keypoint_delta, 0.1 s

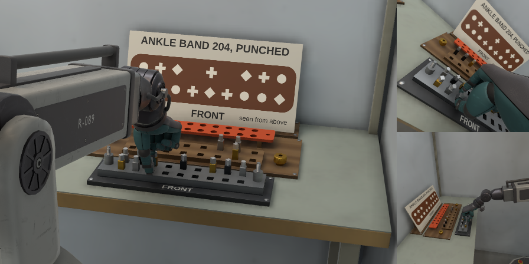R -74 570 1127, 1 100 3, 22 -3 97, 0, tips 15 37 122, 16 62 122, 7 33 70, -8 29 65, -17 31 57. Base. Camera 604, 1 41 91, 100 -3 0

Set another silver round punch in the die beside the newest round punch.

R500500500t500499500i499501500m500500500r500500499l501500501
